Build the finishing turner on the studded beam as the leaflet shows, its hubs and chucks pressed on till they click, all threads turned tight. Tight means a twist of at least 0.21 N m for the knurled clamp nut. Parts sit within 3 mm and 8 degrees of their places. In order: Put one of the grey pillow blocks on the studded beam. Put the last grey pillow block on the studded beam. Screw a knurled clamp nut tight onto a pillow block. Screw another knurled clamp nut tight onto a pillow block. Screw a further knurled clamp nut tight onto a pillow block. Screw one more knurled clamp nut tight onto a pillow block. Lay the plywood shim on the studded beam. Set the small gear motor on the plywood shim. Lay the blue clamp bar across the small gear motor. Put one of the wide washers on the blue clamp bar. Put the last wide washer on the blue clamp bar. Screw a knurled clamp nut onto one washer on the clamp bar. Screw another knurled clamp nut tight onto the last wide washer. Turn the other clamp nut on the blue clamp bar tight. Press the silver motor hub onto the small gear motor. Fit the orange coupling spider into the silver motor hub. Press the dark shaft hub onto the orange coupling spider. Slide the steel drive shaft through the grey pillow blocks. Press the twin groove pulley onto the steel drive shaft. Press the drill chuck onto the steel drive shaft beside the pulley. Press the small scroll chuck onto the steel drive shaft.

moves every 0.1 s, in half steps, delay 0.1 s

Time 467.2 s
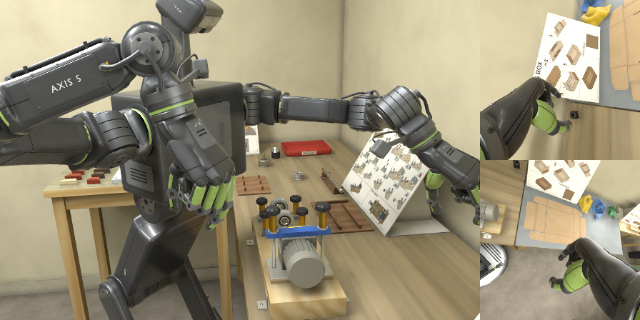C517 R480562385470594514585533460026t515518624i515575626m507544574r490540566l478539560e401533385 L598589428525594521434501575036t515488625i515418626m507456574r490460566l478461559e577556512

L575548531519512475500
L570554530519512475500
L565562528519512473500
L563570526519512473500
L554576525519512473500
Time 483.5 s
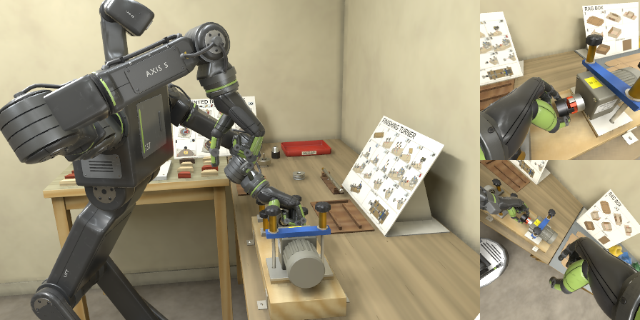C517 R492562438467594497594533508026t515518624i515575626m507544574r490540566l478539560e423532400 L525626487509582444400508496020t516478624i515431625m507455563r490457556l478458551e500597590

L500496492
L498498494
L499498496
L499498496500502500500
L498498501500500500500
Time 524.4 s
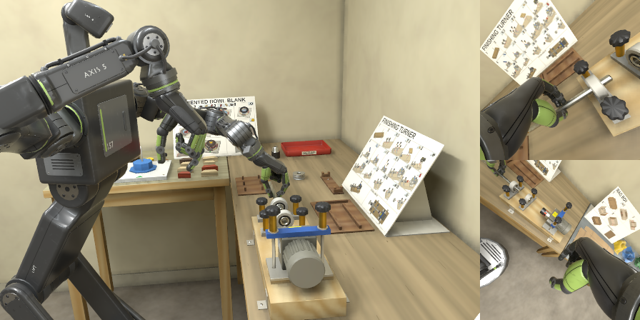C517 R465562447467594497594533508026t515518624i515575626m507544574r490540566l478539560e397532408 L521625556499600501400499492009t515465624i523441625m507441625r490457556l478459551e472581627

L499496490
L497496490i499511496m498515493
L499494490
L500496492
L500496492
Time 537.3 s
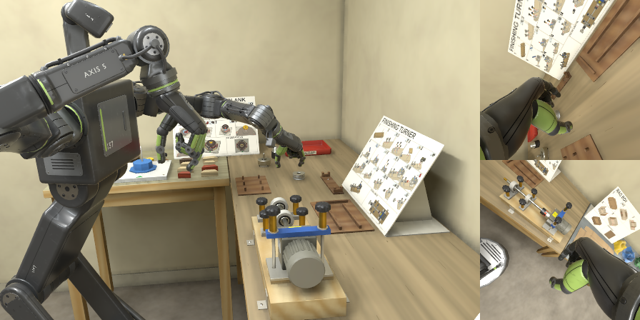C517 R465561447467594497594533508026t515518624i515575626m507544574r490540566l478539560e396532408 L538615600496591542400499492040t515491625i515415626m506456574r490460566l479461560e469568638

L525510593521500500500
L524510591519500500500
L524512591519502500500
L525514593521502500500
L522518591521500500500e492498509
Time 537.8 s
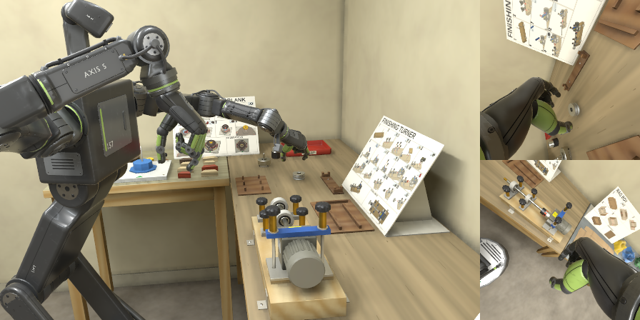C517 R465561447467594497594533508026t515518624i515575626m507544574r490540566l478539560e397532408 L546619629496580559400500493040t515491625i515415626m506456574r490460566l479461560e464567645

L522522590521500500500e499500503
L523524587521500500500e501506497
L521532579519500500500
L520538571517502501500
L515540554515502500500
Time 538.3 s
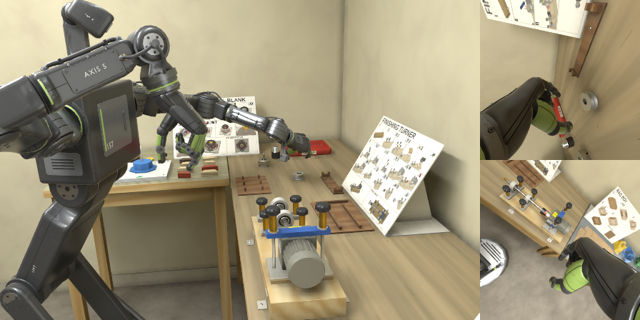C517 R465561447467594497594533508026t515518624i515575626m507544574r490540566l478539560e397532408 L552626651494569572400500492040t515491625i515415626m506456574r490460566l479461560e464568645

L507536536510500499500
L503526518
L500516506502500499500
L500506500
hold
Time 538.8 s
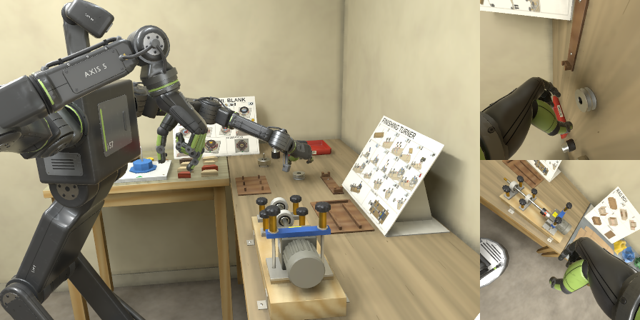C517 R465561447467594497594533508026t515518624i515575626m507544574r490540566l478539560e397532408 L554633658494564576400500492040t515491625i515415626m506456574r490460566l479461560e465573641

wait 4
L496498499
hold
L497496499
hold
hold
L497498497
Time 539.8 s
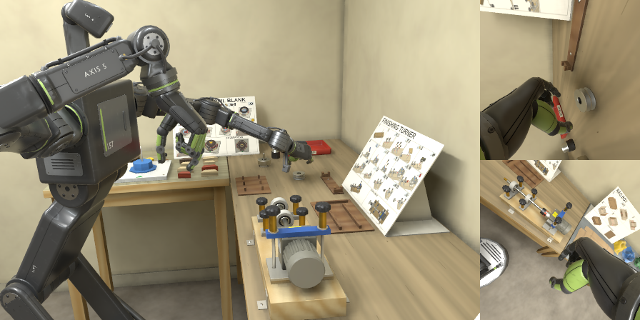C517 R465561447467594497594533508026t515518624i515575626m507544574r490540566l478539560e397532408 L554633658494564576400500492040t515491625i515415626m506456574r490460566l479461560e465573641

L498496494
L496496487
L495494477
L494496473
L495498477
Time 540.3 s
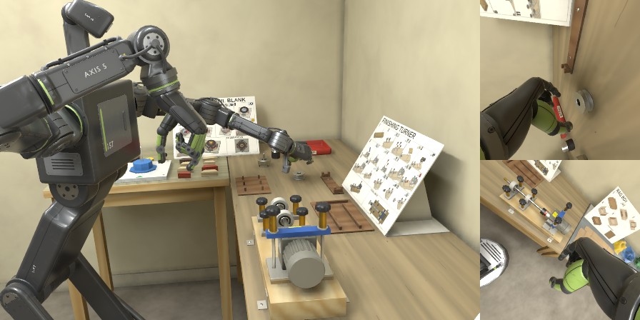C517 R465561447467594497594533508026t515518624i515575626m507544574r490540566l478539560e397532408 L554633654494564576400500492040t515491625i515415626m506456574r490460566l479461560e465573641

L495500483
L497500490501500497500
hold
hold
hold
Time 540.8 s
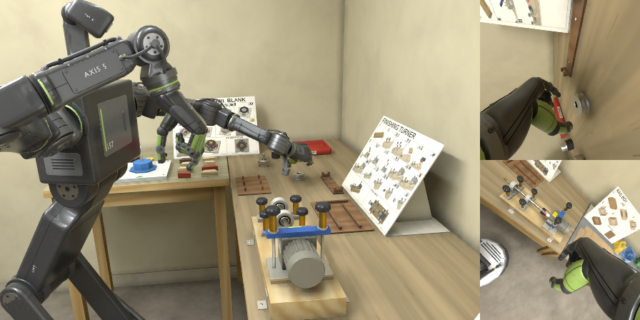C517 R465561447467594497594533508026t515518624i515575626m507544574r490540566l478539560e397532408 L553633651495564577400502492040t515491625i515415626m506456574r490460566l479461560e466574640

L497504499
L497512499
L498524501
L498534501
L496536499
L496532499
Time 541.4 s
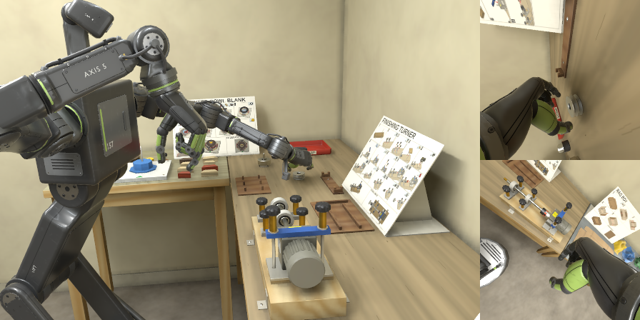C517 R465561447467594497594533508026t515518624i515575626m507544574r490540566l478539560e397532408 L553640651495564577400501492040t515491625i515415626m506456574r490460566l479461560e466578638

L498520501
L498512501
Le505496494
hold
hold
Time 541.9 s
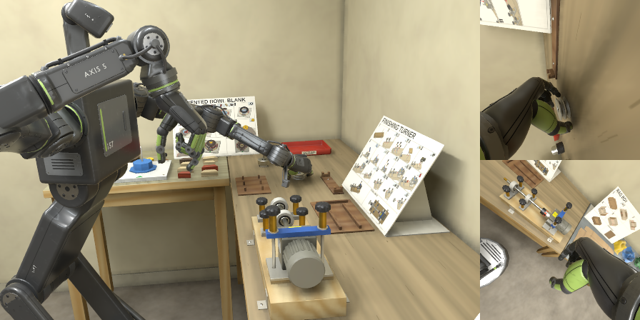C517 R465561447467594497594533508026t515518624i515575626m507544574r490540566l478539560e396532408 L553645651495564577400501492040t515491625i515415626m506456574r490460566l479461560e467579636

Lt500495500i500505500
Lt500489500i500511500
Lt500489500i500511500
L498498501t500490500i500512500
Lt500499499i500505499l500500499
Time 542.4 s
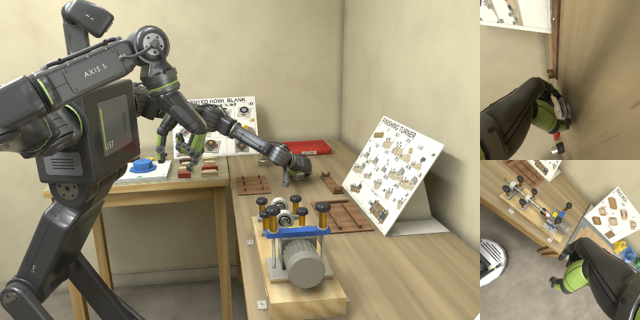C517 R465561447467594497594533508026t515518624i515575626m507544574r490540566l478539560e396532408 L553645651495564577400502492030t515484625i515422626m506456574r490460566l479461560e467578636

Lt501491498i501512497m500500498r500500498l500500498
Lt501482496i502518495m500500497r500500497l501500497
Lt501479496i502518496m500500497r500500497
Lt501477496i502519496m500500497r500500497l501499497
L497490499t502478496m500500497r500500497
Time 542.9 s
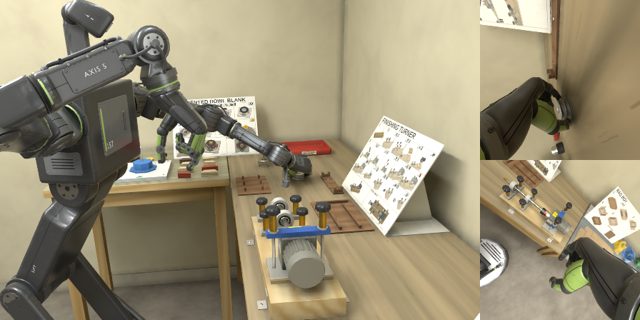C517 R465561447467594497594533508026t515518624i515575626m507544574r490540566l478539560e396532408 L553645651495564577400501492028t515484624i515426625m506456571r490460563l479461557e467578636

L497480499498500501500m500500497r500500497l501500498
L496464493496500499500m500500497r500500497l500500498
L493452483491502499500
L487446471481500500500m500500497r500499497l500500498
L482448455475500500500
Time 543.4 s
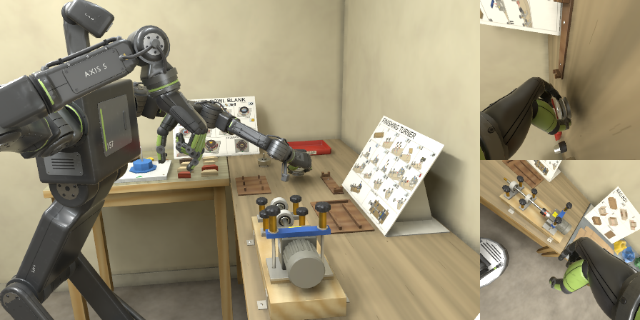C517 R465561447467594497594533508026t515518624i515575626m507544574r490540566l478539560e396532408 L553638649496567575400502493028t515484624i515425625m506456567r491460559l479460554e466575640

L478456444470500499500m500500497l500499498
L476462436466500498500t501478496m500499498r499499499
L475470433464500499500
L474474431464500499500e493486513
L474478431466498498500r500498499l500499499e490486514
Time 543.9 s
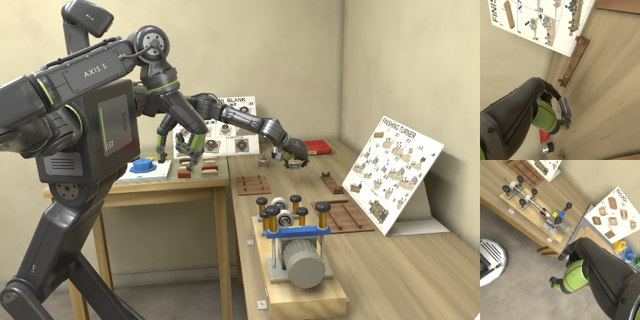C517 R465561447467594497594533508026t515518624i515575626m507544574r490540566l478539560e397532408 L546628631497587550400501493029t515484624i515425625m506455563r490459557l478459551e460569648

L474480431466498498500
L472484431464500499500
L471486427464500499500
L473486427463500497500
L470488425461500497500
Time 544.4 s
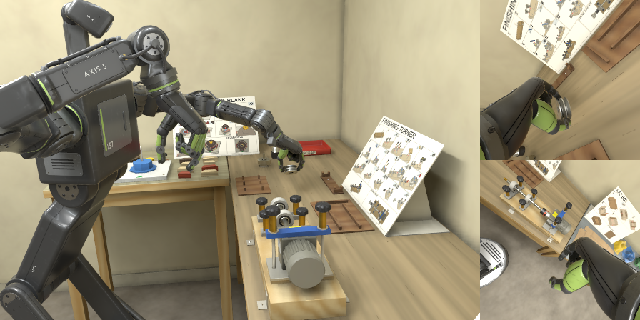C517 R465561447467594497594533508026t515518624i515575626m507544574r490540566l478539560e397532408 L540624612499598522400501493029t515484624i515425625m506455563r490457556l478458550e458568650

L470490425462500499500
L472492425464500499500
L473494427463500497500e493504504
L472496429463502497500e493504504
L472496431464500499500e494510502
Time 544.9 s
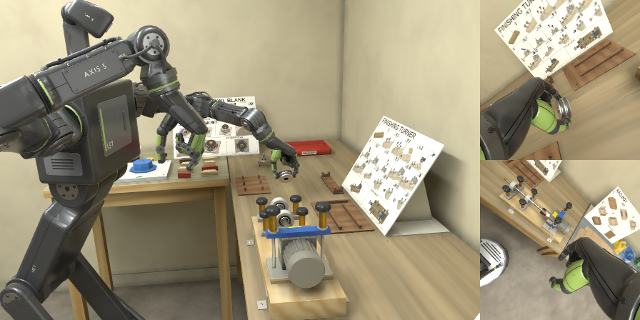C517 R465561447467594497594533508026t515518624i515575626m507544574r490540566l478539560e397532408 L533622590502599487400501493029t515484624i515425625m506455563r490457556l478458550e456569652

L472498431464500499500e496514499
L472500431466500498500
L475502433466500498500
L475502433466502498500
L473504435468502498500
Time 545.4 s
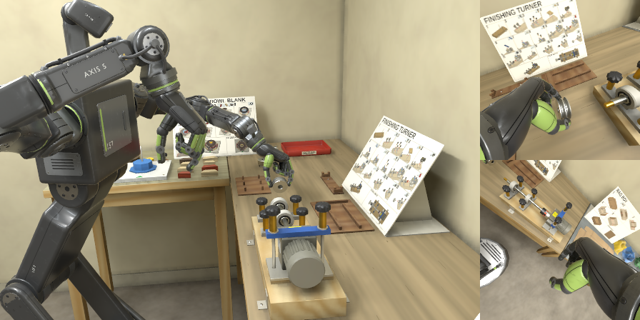C517 R465561447467594497594533508026t515518624i515575626m507544574r490540566l478539560e397532408 L525622568503588453400500493029t514484624i515425625m506455563r490457556l478458550e454575651

L478508444474500498500
L481510453480500498500
L485506467487500498500
L492504482
L496502493
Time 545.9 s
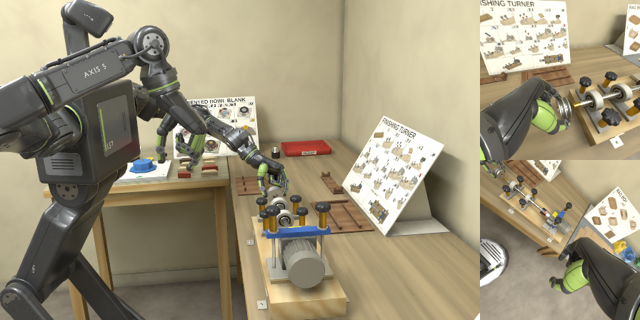C517 R465562447467594497594533508026t515518624i515575626m507544574r490540566l478539560e397532408 L521624555504578437400500493029t514484624i515425625m506455563r490457556l478458550e454581649

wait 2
L498498501
hold
L499498498498500501500
L501500496
L502500493
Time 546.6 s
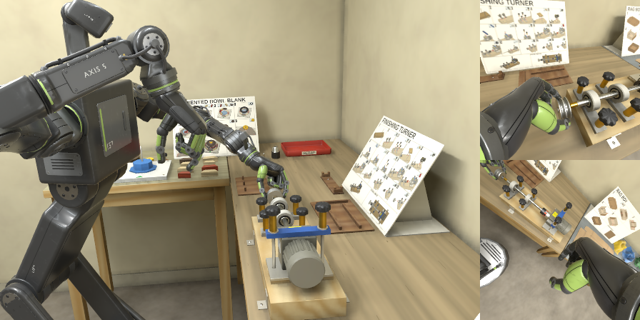C517 R465562447467594497594533508026t515518624i515575626m507544574r490540566l478539560e397532408 L521625554504577436400500493029t514484624i515425625m506455563r490457556l478458550e454582648

L501498491
L499498490
L499498490
L499498490
L499496490
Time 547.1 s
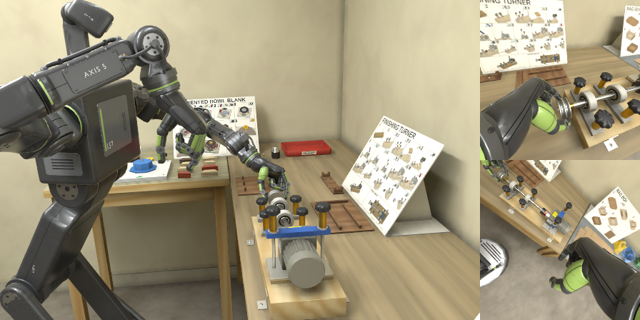C517 R465562447467594497594533508026t515518624i515575626m507544574r490540566l478539560e397532408 L521625551504577436400500493029t514484624i515425625m506455563r490457556l478458550e455584646

L499496490
L500496492
L500498492
L499498490e508500493
L499498490e508500493
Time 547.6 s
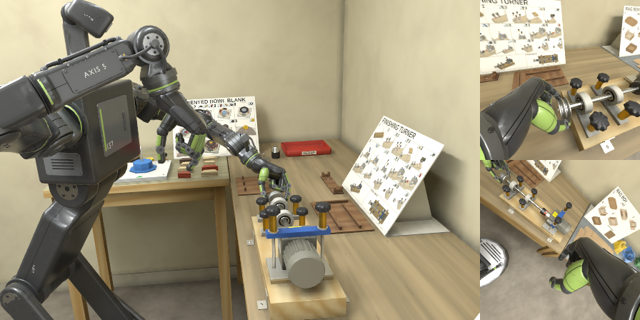C517 R465562447467594497594533508026t515518624i515575626m507544574r490540566l478539560e397532408 L522625548504577436400500493029t514484624i515425625m506455563r490457556l478458550e457585644

L499496490e506502492
L499498490e506504492
L500498492
L497498490
L499496490
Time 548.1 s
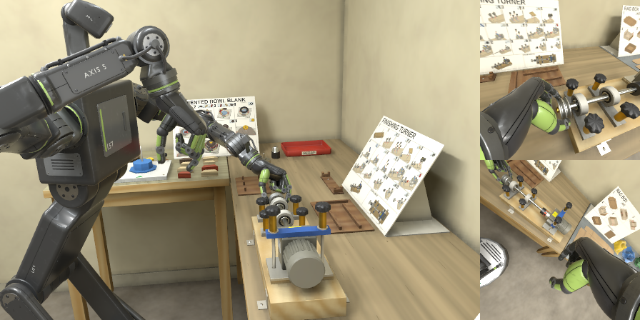C517 R465562447467594497594533508026t515518624i515575626m507544574r490540566l478539560e397532408 L522625545504577436400500493029t514484624i515425625m506455563r490457556l478458550e459586641

L499498490
L500498492
L500498492
L500496492
L498496494t503479496
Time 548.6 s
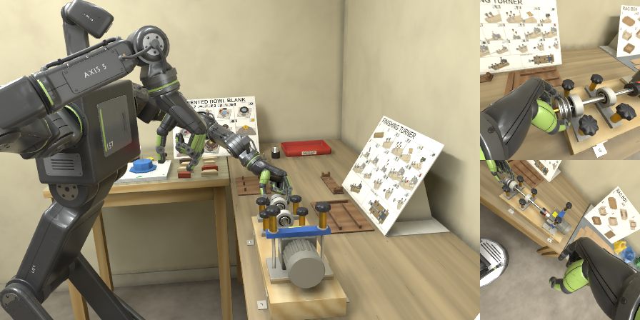C517 R465562447467594497594533508026t515518624i515575626m507544574r490540566l478539560e397532408 L522625542504577436400499493029t514484624i515425625m506455563r490457556l478458550e460587639

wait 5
L499498503
hold
hold
hold
Lt501489499i501510499
L499498503t501500500i500501500
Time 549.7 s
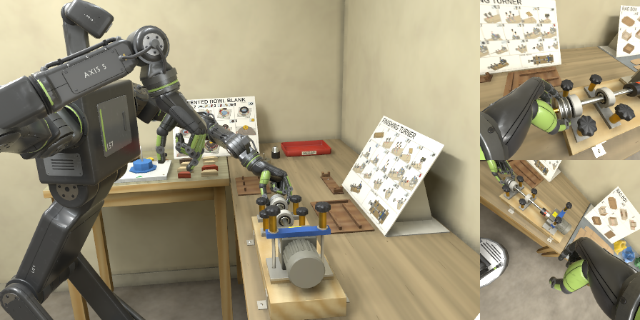C517 R465562447467594497594533508026t515518624i515575626m507544574r490540566l478539560e397532408 L522625542504577436400500493029t515484624i515425625m506455563r490457556l478458550e460587639

Lt500502500i500498500
L499496503t500504500i500496500
L497490505t500507500i500492500m500501503r500501502l500501501
L498482507t500506500m500500506r500504504l500501503
L498468513t500502500m500500506r500501505l501502506
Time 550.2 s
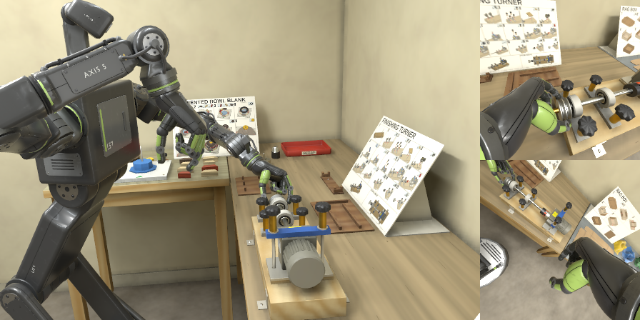C517 R465562447467594497594533508026t515518624i515575626m507544574r490540566l478539560e397532408 L522624542504577436400500493038t515490625i515418625m506456565r490458557l478459551e460586640

L496456520m500500506r500501503
L496460522m500501505r500499504l500500502
L497470516m500501504l500500502
L498482507r500499503
Lr500500502
